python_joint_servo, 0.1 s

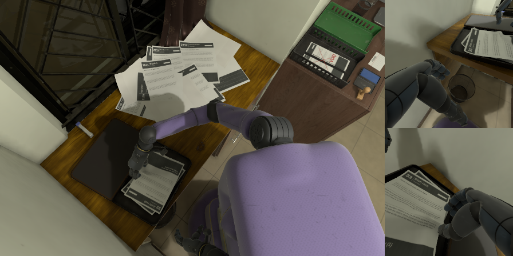R joints 23 42 -23 94 64 -62 -30, 491 -290 75, 0 3 -100, 69 72 2, 32, tips 17 16 106, 26 64 106, 7 64 106. L joints -10 1 -35 114 -2 -64 53, 309 -20 21, -15 -57 -81, -96 -10 25, 83, tips 17 11 104, 26 -92 107, 7 -92 107. Torso joints 361. Camera 364 -20 1124, -10 -39 -92, -99 13 6
right.servo_j([0.404, 0.730, -0.394, 1.645, 1.121, -1.078, -0.531])
right.gripper.move(0.032)
right.move_thumb(0.017, 0.016, 0.106)
right.move_index(0.026, 0.064, 0.106)
right.move_middle(0.007, 0.064, 0.106)
left.servo_j([-0.179, 0.014, -0.605, 1.986, -0.043, -1.110, 0.923])
left.gripper.move(0.083)
left.move_thumb(0.017, 0.011, 0.104)
left.move_index(0.026, -0.092, 0.107)
left.move_middle(0.007, -0.092, 0.107)
torso.move(0.361)

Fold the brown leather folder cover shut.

right.servo_j([0.335, 0.749, -0.311, 1.697, 1.060, -1.034, -0.312])
right.move_thumb(0.016, 0.016, 0.106)
